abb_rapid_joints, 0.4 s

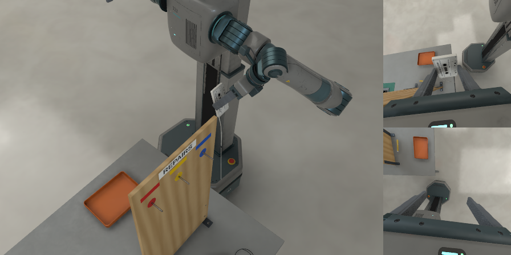R joints 151 31 -105 98 143 -102 66, 419 -142 708, 0 0 -100, 0 -100 0, 128. L joints 137 98 -94 124 129 -100 -41, 337 424 517, 20 -50 -84, -97 -18 -13, 63. Torso joints 788. Base. Camera 1017 985 1423, -44 -46 -77, -73 68 1
T_ROB_R: MoveAbsJ [150.9,30.8,-105.0,97.9,143.3,-101.5,65.7], vmax, fine, tool0;
T_ROB_R: g_MoveTo 128.0;
T_ROB_L: MoveAbsJ [136.5,98.4,-93.6,124.2,129.4,-99.7,-40.5], vmax, fine, tool0;
T_ROB_L: g_MoveTo 63.1;
Set_torso [788.1];
Set_base [0.0,0.0,0.0];

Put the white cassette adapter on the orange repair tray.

T_ROB_L: MoveAbsJ [130.7,83.0,-95.8,124.7,124.2,-89.6,-30.0], vmax, fine, tool0;
T_ROB_L: g_MoveTo 53.2;
Set_base [0.0,0.1,0.0];
